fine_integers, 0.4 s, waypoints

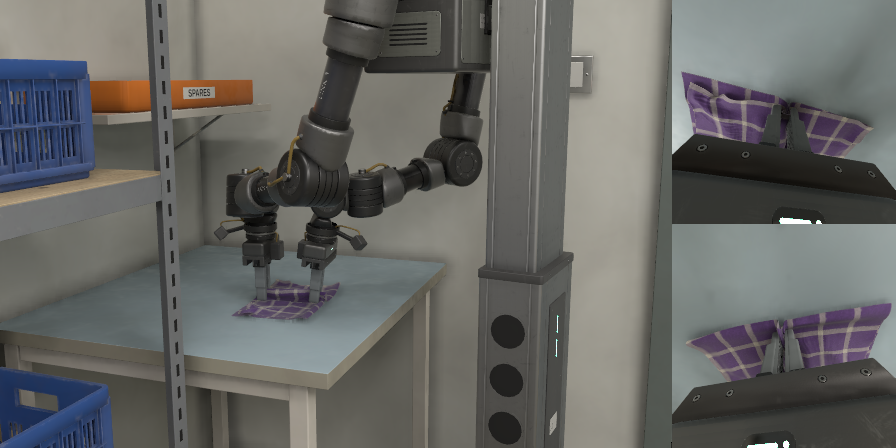R 310 62 795, 12 3 -99, -30 95 -1, 5. L 419 96 794, -1 -1 -100, 30 -95 1, 10. Base. Camera -532 1389 1236, 50 -85 -18, -86 -51 -1
30984,6236,79472,-4589,29794,183,500,41853,9612,79405,30954,4736,-133,1028,0,0,0

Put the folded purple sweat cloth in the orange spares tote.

30966,6110,79563,-4605,29878,131,0,41861,9618,79594,30951,4742,-141,528,10,0,2
